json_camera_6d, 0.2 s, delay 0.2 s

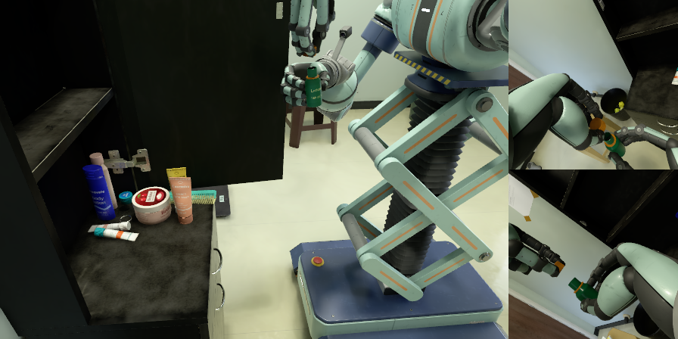R 101 -146 588, 7 52 -85, -100 4 -6, 19, tips 17 30 124, 21 64 124, 4 62 125, -12 59 121. L 90 -198 536, 0 86 51, 65 -39 65, 13, tips 15 -30 124, 24 -59 126, 6 -57 126, -10 -42 56. Camera 540, 0 -86 -52
{"right": {"position": [0.101, -0.146, 0.588], "rotation": [0.001, -0.855, -0.519, -0.997, 0.038, -0.064], "gripper": 0.019, "thumb": [0.017, 0.030, 0.124], "index": [0.021, 0.064, 0.124], "middle": [0.004, 0.062, 0.125], "ring": [-0.012, 0.059, 0.121]}, "left": {"position": [0.090, -0.198, 0.536], "rotation": [-0.762, -0.328, 0.558, 0.647, -0.391, 0.654], "gripper": 0.013, "thumb": [0.015, -0.030, 0.124], "index": [0.024, -0.059, 0.126], "middle": [0.006, -0.057, 0.126], "ring": [-0.010, -0.042, 0.056]}}

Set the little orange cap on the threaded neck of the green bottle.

{"right": {"position": [0.101, -0.146, 0.588], "rotation": [0.001, -0.855, -0.519, -0.997, 0.038, -0.064], "gripper": 0.004, "thumb": [0.018, 0.059, 0.113], "index": [0.021, 0.050, 0.120], "middle": [0.005, 0.051, 0.120], "ring": [-0.012, 0.055, 0.119]}, "left": {"position": [0.096, -0.199, 0.539], "rotation": [-0.761, -0.326, 0.560, 0.648, -0.395, 0.651], "gripper": 0.000, "thumb": [0.017, -0.044, 0.120], "index": [0.022, -0.052, 0.123], "middle": [0.006, -0.052, 0.123], "ring": [-0.010, -0.043, 0.056]}}
